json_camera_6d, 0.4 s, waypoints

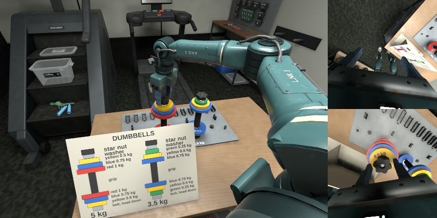R 0 -45 674, -2 78 63, 61 -50 62, 60. L -451 -16 276, 0 78 63, 81 -37 46, 110. Base. Head -36 39. Camera 657, 0 -78 -63
{"right": {"position": [0.000, -0.045, 0.674], "rotation": [-0.796, -0.391, 0.462, 0.605, -0.495, 0.623], "gripper": 0.060}, "left": {"position": [-0.451, -0.016, 0.276], "rotation": [-0.591, -0.505, 0.629, 0.807, -0.370, 0.461], "gripper": 0.110}, "base": [0.000, 0.000, 0.000], "head": [-0.633, 0.677]}

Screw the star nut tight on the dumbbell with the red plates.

{"right": {"position": [0.000, -0.045, 0.674], "rotation": [-0.944, 0.197, -0.265, -0.330, -0.600, 0.729], "gripper": 0.060}, "left": {"position": [-0.451, -0.016, 0.277], "rotation": [-0.591, -0.505, 0.629, 0.807, -0.370, 0.461], "gripper": 0.110}, "base": [0.000, 0.000, 0.000], "head": [-0.639, 0.677]}
